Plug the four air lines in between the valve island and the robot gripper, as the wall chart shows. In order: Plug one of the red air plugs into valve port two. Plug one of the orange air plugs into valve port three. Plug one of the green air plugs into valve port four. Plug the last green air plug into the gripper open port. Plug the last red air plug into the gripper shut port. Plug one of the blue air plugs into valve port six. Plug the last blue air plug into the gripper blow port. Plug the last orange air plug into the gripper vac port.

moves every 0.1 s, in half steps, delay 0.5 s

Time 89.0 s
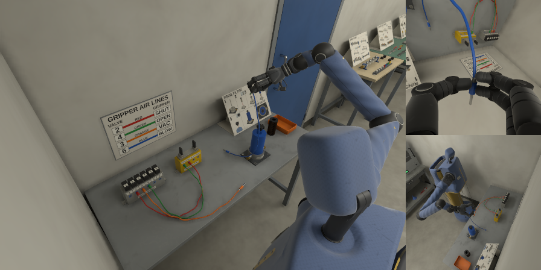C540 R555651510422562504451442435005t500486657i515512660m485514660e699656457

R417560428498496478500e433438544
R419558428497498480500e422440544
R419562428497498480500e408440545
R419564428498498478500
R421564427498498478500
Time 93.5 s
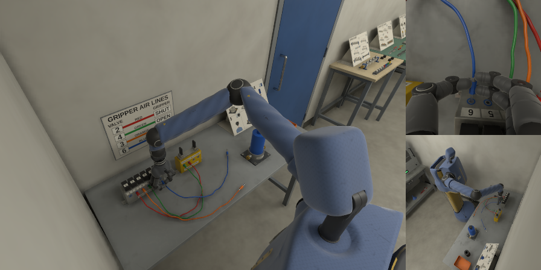C540 R442759454500600499425500434005t500486658i515511660m485514661e540631478

R485502522
hold
hold
R495500507
R501500498500500500500
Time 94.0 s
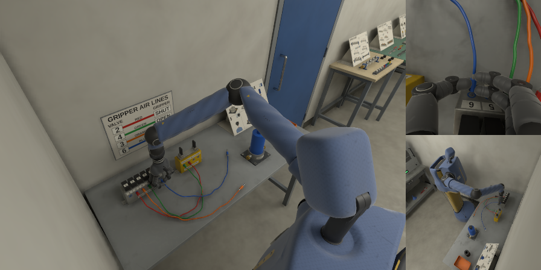C540 R441759457500600500427500431004t500485658i515511659m485513660e538629477

R501500496t500511493i500492495m500491495
Rt500499499i500503499m500502499
Rt500491502i500510501m500509500
Rt500490502i500511501m500510500
Rt500490502i500510502m500509501
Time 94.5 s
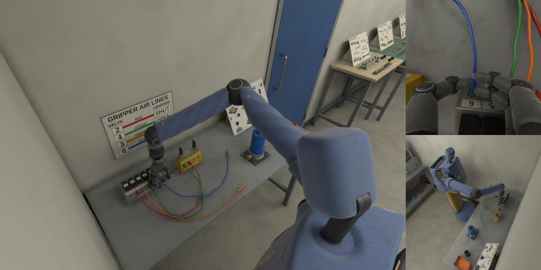C540 R440759457500600500428500431004t500485658i515511659m485513660e538630477

Rt500497499i500504500m500503500
Ri500501500
R501496496
R502500494t500501500
R503502493
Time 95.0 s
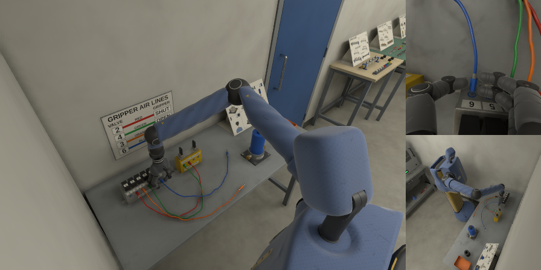C540 R440759457501600499428500431024t500476660i515522660m485522660e538630477

R506504491502500501500
R506504491
hold
hold
Rt500504500i500496500m500496500
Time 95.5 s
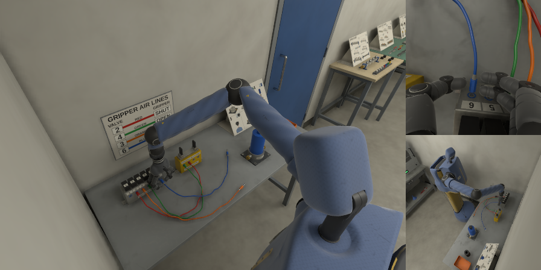C540 R441760456500600499428500431025t500476658i515523660m485523660e538630477

R500498496t500505500i500495500m500495500
Ri500495500m500495500
Rt500503500i500495500m500495500
R501496498t500503500i500495500m500495500
Rt500503500i500495500m500495500
Rt500498500i500495500m500499500
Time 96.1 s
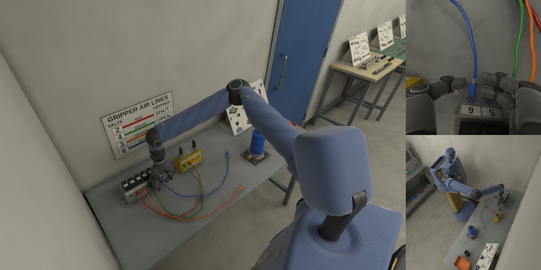C540 R442761456500600500428500431021t500478659i515521660m485521660e539630478

Ri500495500m500501500
Ri500495500
Rt500504499i500498499m500497499
Rt500510495i500494496m500492496
Rt500516492i500489493m500487494
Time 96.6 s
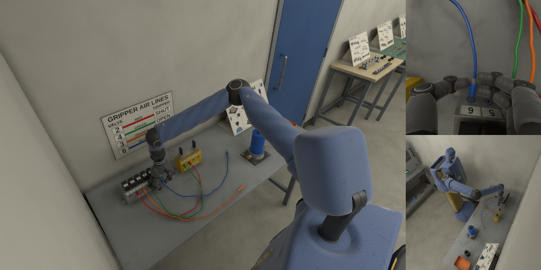C540 R442761455500600500428500431010t500482659i515514660m485515660e539630478

Rt500517490i500486492m500486493
R497496503
R493496508
R489496511
R486496514t500516491m500486493
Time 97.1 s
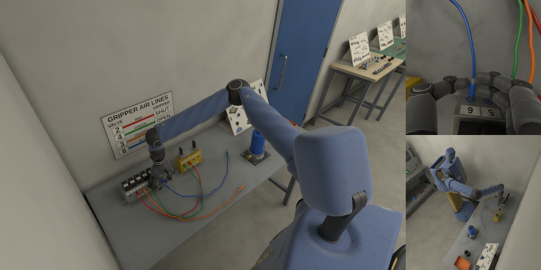C540 R442761455500600500428500431007t500483658i515511660m485514659e539630478

R484496517
R487496516
hold
R493494508
hold
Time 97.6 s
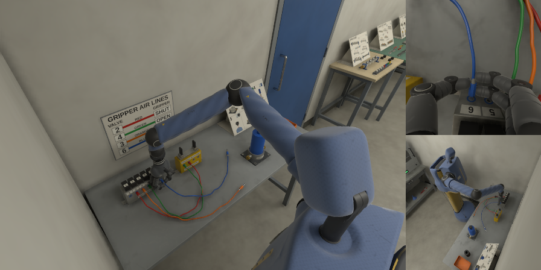C540 R441761456500600500428500431006t500484658i515511659m485513659e538631477

hold
R497498501
R501498496500500500500
R501500496
R501498498
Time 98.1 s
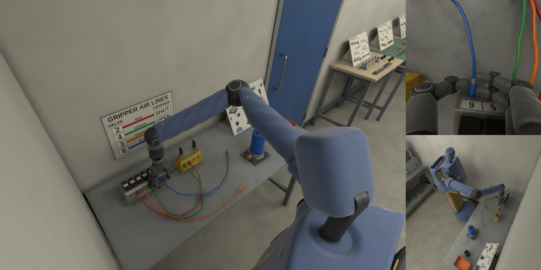C540 R440761458500600500428500431006t500484658i515511660m485513660e537631477

R501498498t500511493i500491495m500491495
Rt500501498i500502499m500501499
Rt500494501i500509500m500507500
Rt500493502i500510501m500508501
Rt500493502i500509501m500508501
Rt500497500i500504500
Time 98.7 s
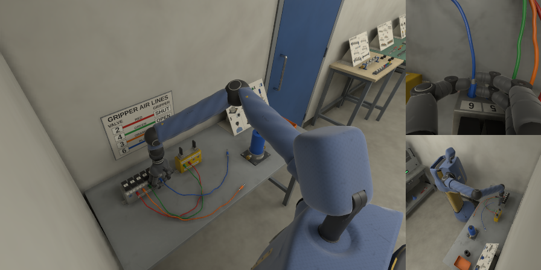C540 R440761458500600501428500431006t500484658i515511660m485513659e538631477

Ri500501500
Rt500501500i500499500m500499500
Rt500501500
hold
hold
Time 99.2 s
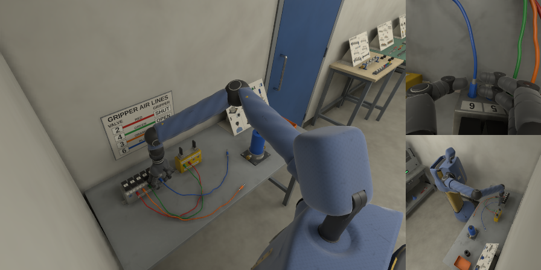C540 R440761458500600500428500431023t500476659i515522660m485522660e538631477

R501478496
R503458493e505476498
R514446482500504500500e514470502
R530450473500508500500e527476509
R557462497500514500500e550484520
R581480530499518497500e577496533
R594494562498518499500e593504537
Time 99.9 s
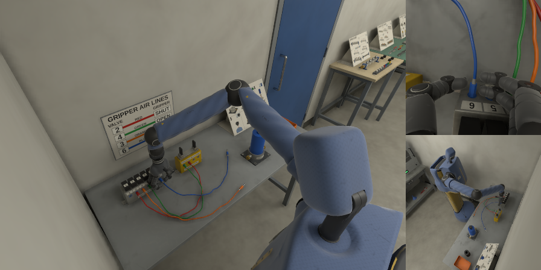C540 R440758457500600500428500431022t500477659i515521660m485522660e539628477

R596500578500518500500e598504535
R595502579501518498500e597512533
R594504577499518497500e598514529
R596504578498518499500e601512523
R597502580500520500500e600512519
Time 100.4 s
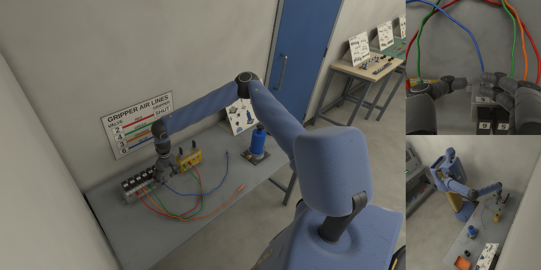C540 R454749459500600500421500439022t500477659i515521660m485522660e556623484

R597502580501520498500e597514516
R594502581501518498500e591514511
R594504581501518498500e588516507
R595504579503518499500e589514504
R595502579503518499500e586512500
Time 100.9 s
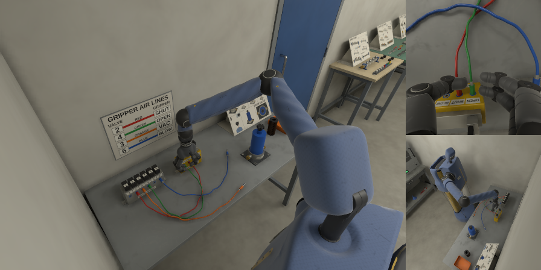C540 R480751482499600500411499454022t500477659i515521660m485522660e585625491

R595502579501520498500e581516498
R594502581500520500500e575518496
R593504579500518500500e571518494
R589510573503518499500e561520494
R576518563503516499500e543520496
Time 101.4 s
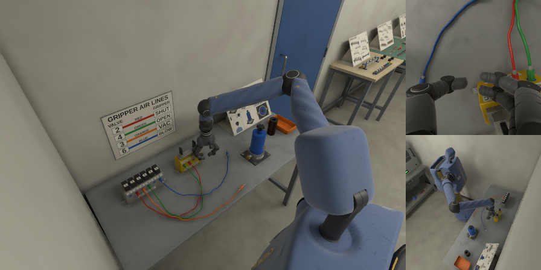C540 R507752505500600500405500470022t500477659i515521660m485522660e611628493

R549530539501514498500
R522534515501510498500
R504522501
R499504497
hold
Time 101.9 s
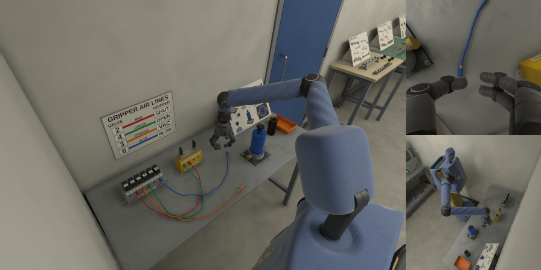C540 R530754525499600499401499486022t500477659i515521660m485522660e627632491

R501496496
R500500496
R500510485500502500500t500502499i500498499m500498499
R500522472t500502500i500498500m500498500
R501530466t500503499i500497499m500497499
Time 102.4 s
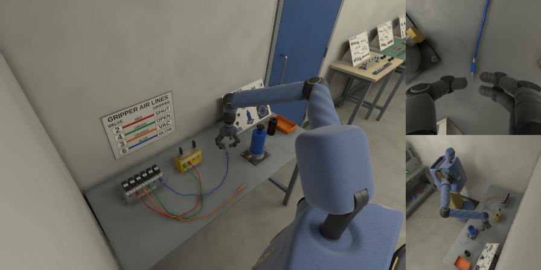C540 R536761531500600500400500493022t500477659i515521660m485522660e630635491

R501532466t500506497i500495498m500495498
R501530477t500500501i500500501m500500501
R502526486i500502501
R500520494t500497502m500502501
R500518496
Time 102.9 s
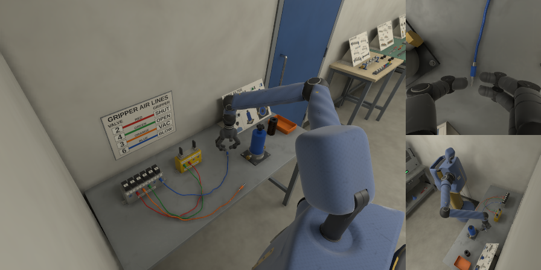C540 R537764528500600500400500494019t500479658i515520660m485520660e630637491

R501510498
Rt500504501i500497501m500497501
R501506498t500505501i500496501m500496501
hold
Rt500503501i500496501m500496501
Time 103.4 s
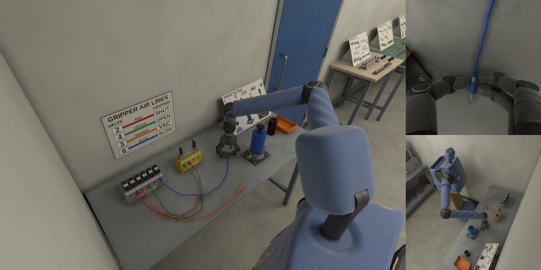C540 R537773524500600500400500494017t500480658i515519660m485519660e630641492

Rt500497501i500496501m500501501
Ri500496501
Ri500495500
hold
Rt500499501i500496501
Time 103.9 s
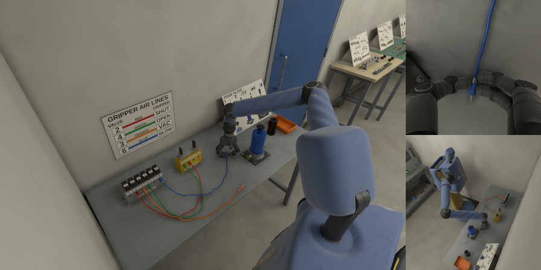C540 R536773524500600500400500494010t500484658i515516659m485516659e630641492

Ri500496501
Rt500502500i500499500m500499500
Rt500509496i500494497m500494497
Rt500515492i500490494m500489495
Rt500516491i500488493m500487494
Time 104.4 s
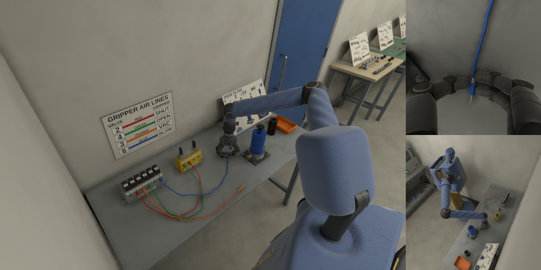C540 R536773524500600500400500494009t500482658i515512659m485515659e630641492

hold
Rt500514492i500488494
hold
Ri500487494
hold
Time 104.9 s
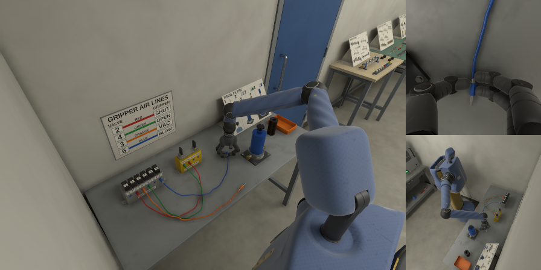C540 R536773524500600500400500494005t500485657i515511658m485514658e630641492

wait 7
R503502497
R503486497
R503464497
R501438496501494507500t500514493i500488494m500488495
R497422490500486511500t500511494i500490495m500491496
R479428466498476516500m500490496
R453442440495470522500t500512494i500489495
R435466420495470524500t500513492i500488493m500488494e517500494
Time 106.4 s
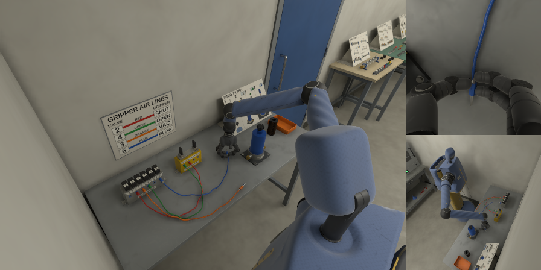C540 R537773524500600500400500494005t500485657i515510659m485514659e631641492

R428486412494472521500t500515491i500486492m500487493
R425494407492474520500t500516491m500486493
R428494406491474522500i500486492e492514503
R430494407491472522500e490510504
R427494408489472522500e480512507
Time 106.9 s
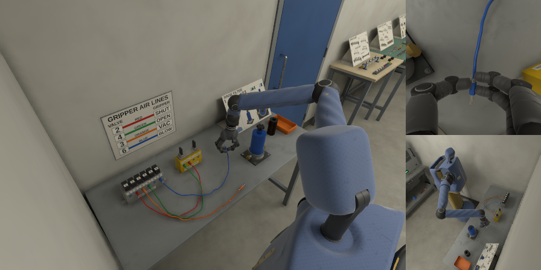C540 R530755515486599497404485476005t500485658i515511660m485514660e642638489

R429500420488474519500e475518509
R434504439488476519500e467520508
R447518476489480517500e471520508
R458528513490484513500
R470526527493488508500
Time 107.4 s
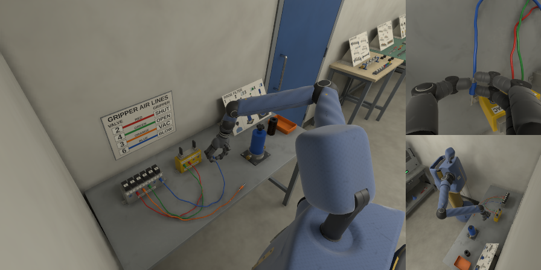C540 R512754493471595487416469456004t500485658i515510660m485514660e640639490

R479516524496492505500t500515491i500486493
R488504513t500513493i500488494m500488494
Rt500511494i500489495m500489495
Ri500489494
R500498496t500512493
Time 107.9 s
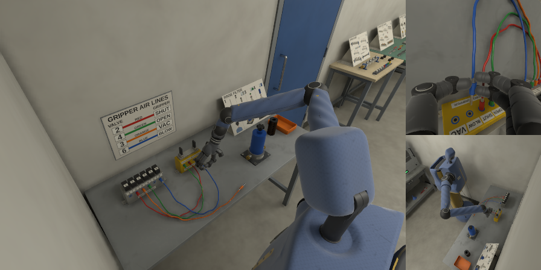C540 R496757483463588472432453444004t500485658i515510660m485514660e630643492

hold
hold
hold
R501498498
hold
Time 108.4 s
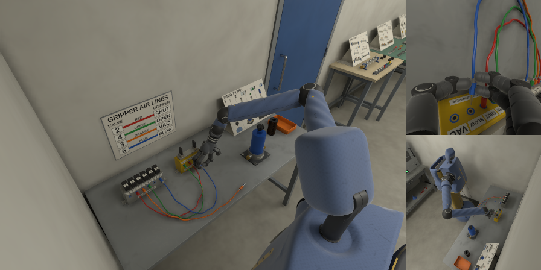C540 R493759486462587468435450443005t500485658i515510661m485514660e627644493

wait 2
R493496506500502500500
R488494513498504499500
R486494514498504499500
R486496514
R486496514500502500500
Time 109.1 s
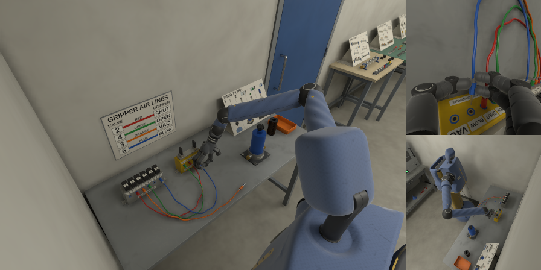C540 R493760486462587468435450443005t500485658i515510661m485514660e627644493

R485494516500504500500t500513493i500488493m500488494
R480494522t500515491i500487492m500487493
R478498523t500516490i500485491m500486492
R479498526504494501500t500518489m500486493
R478496534507490505500i500484490e475490503
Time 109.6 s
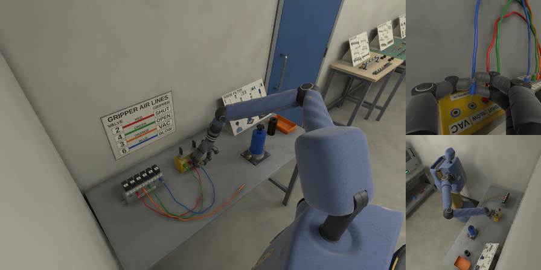C540 R490760489462587468433450445005t500485658i515511661m485514660e624645493

R475494540507490505500i500483489
R474490543505494504500
R476486544
hold
hold
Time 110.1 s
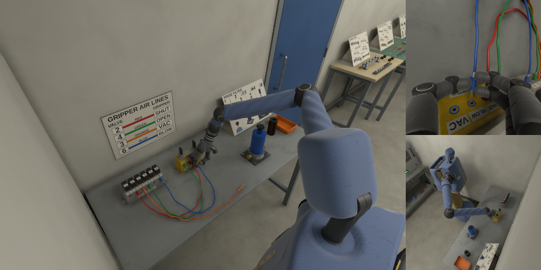C540 R488761491462587468435450442004t500486659i515512663m485513660e620644494

hold
R486490524502504501500
R491490518
R496490509
R500490504
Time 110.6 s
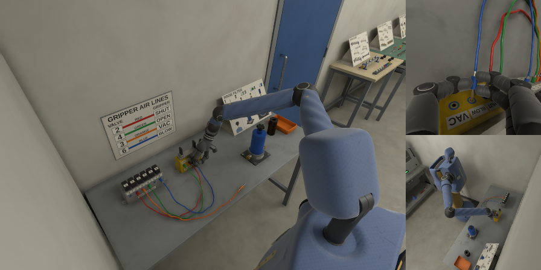C540 R487761493462587468439450438004t500487659i515513664m485514660e618644494

R501490503
hold
hold
hold
R500490504t500517487i500481487m500484491
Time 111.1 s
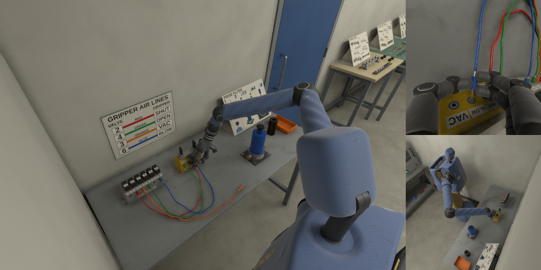C540 R487760492462587468439451438004t500487660i515513664m485514660e620644494

R502488505
R502488505
R502488505
R500490504
hold
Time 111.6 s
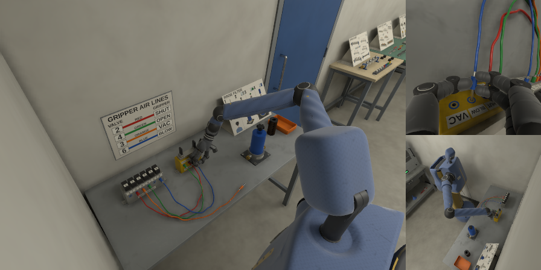C540 R488760492462587468438451439004t500486660i515512664m485514661e621644494

R497498501i500483489m500484491
R497502501
R497500503
R493500506
R492500510
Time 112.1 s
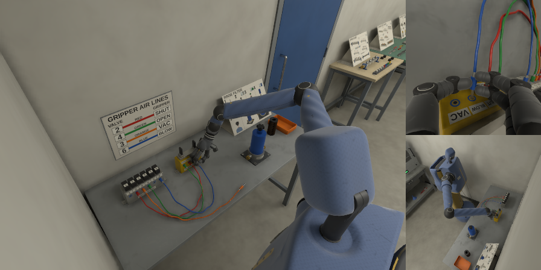C540 R488759493462587468438451439004t500486660i515512663m485514661e622643494

R491500511
hold
hold
R495500507
R497500501500500500500
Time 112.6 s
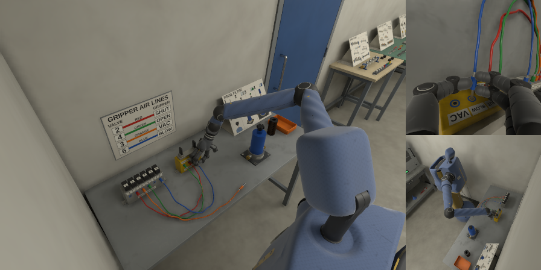C540 R488759493462587468438451439004t500486660i515512663m485514661e621644494

R499500502497498497500
R499498504494496493500
R499496504494496493500
R498496506494496493500t500517488i500482489
R497498507
R495498507
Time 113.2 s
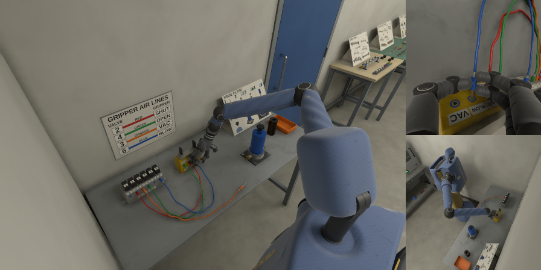C540 R488759493462587468439450439004t500486660i515512663m485514661e620644494

R495498507
hold
hold
R497500503
R498500499499504497500e497498501
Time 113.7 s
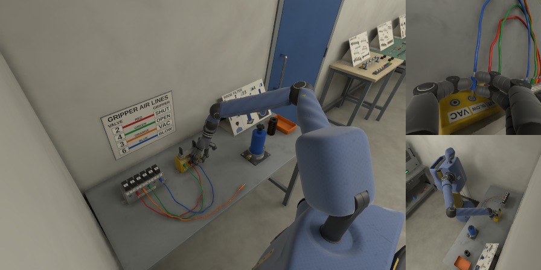C540 R488759493467587463439450439004t500486660i515512663m485514661e616643494

R499500497497506497500e497500501
R499500497497508497500
R498500499
R495500502
R493500506
R493500508
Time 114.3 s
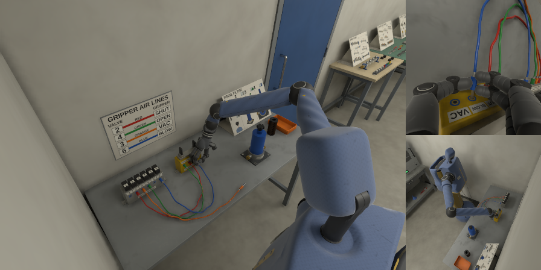C540 R488759493467587463437451440004t500486660i515512663m485514661e616642494

R492500510
hold
hold
R497500503
R501500496500500500500
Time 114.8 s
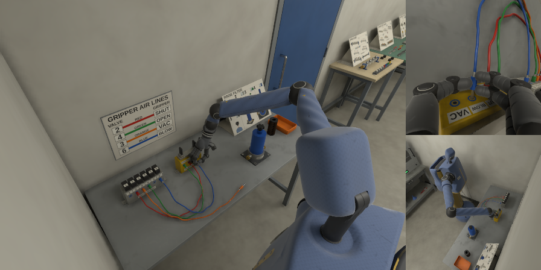C540 R488759493467587463435451442004t500486660i515512663m485514661e615642494

R501502496
hold
R499502497
R496502500
R496504500
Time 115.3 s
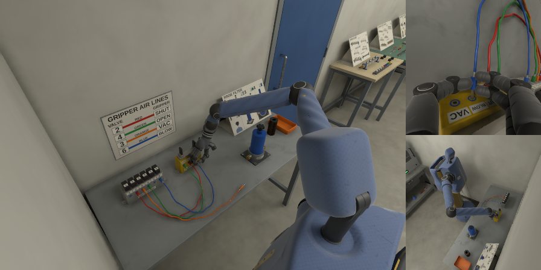C540 R488759493467587463436451441004t500486660i515512663m485514661e616643494

R495504502
R494504504
R493502506
R493502508
hold
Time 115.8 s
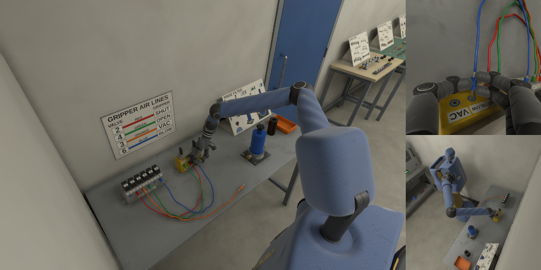C540 R488759493467587463436451441004t500486660i515512663m485514660e616643494

R492502510
hold
hold
R501500498
R510500487e515500500
R519502475e516498498
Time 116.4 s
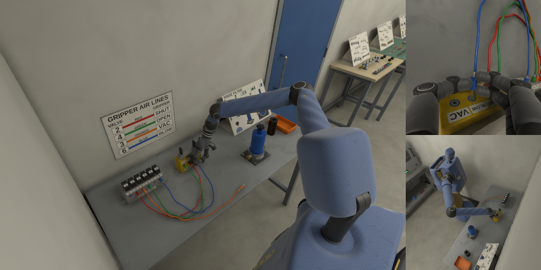C540 R488759493467587463436450441004t500486660i515512663m485514660e615643494

R528502468
R538502481504508495500
R548500498511516489500
R561504520519526480500
R569510538523536470500e519480497
R574512547524540467500e501478498
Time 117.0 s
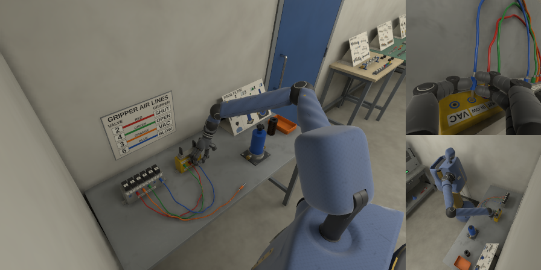C540 R490759491467587463436451441004t500486660i515512663m485514661e619642494

R574512547523540464500e487484501
R568514545519538464500e466486504
R558518538516534466500e452490507
R539522527510522476500e457500506
R521526513505510487500e474508505
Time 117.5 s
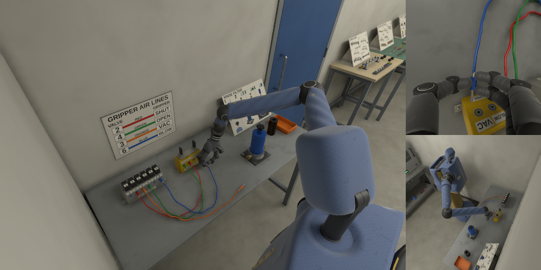C540 R506762496476596483417471453004t500486660i515512663m485514661e627639492

R512528503e481512503
R504526500
R501514498
Rt500514491i500487493m500488494
R501508498t500505497i500495498m500496498
